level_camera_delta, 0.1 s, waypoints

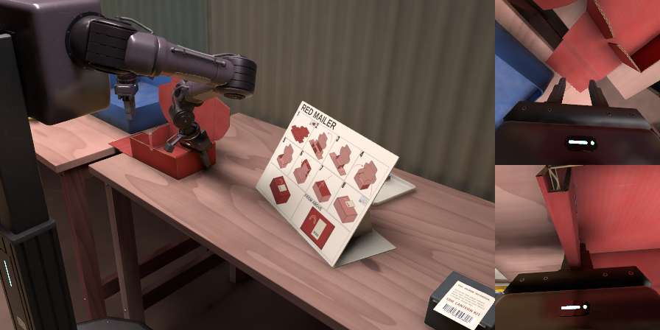R -136 700 1413, 28 91 31, -73 0 68, 10. L -419 612 1620, 0 100 0, -2 0 -100, 44. Base. Camera 724, 0 45 89, 100 -1 0

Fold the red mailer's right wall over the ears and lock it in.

R495499494500501500499 L493497490500502500500 B500499500
